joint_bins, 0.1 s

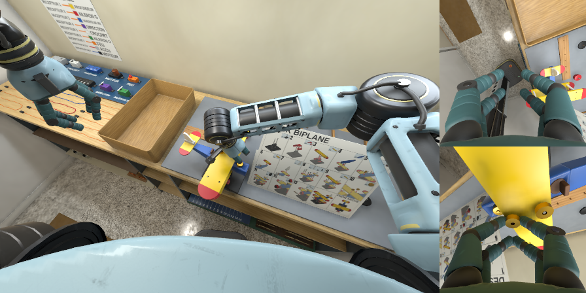R joints 93 12 -107 106 -106 91 -129, 415 -30 210, 27 -27 -92, 71 71 0, 16, tips 19 -16 130, 19 17 130, -19 6 127, -19 -6 127. L joints 111 84 -84 120 -74 112 1, 358 357 416, 0 0 -100, 80 -60 0, 26, tips 19 21 131, 19 -21 131, -19 -21 131, -19 21 131. Torso joints 856. Base. Head 5 57. Camera 123 8 693, 54 4 -84, 8 -100 0

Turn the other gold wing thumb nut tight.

123 125 133 113 140 136 161 4 128 128 128 128 128 128 128 128 128 128 128 128 128 128 128 128 128 128 128 60 128 128 128 128 128 128 128 128 128 128 128 128 128 128 128 128 128 128
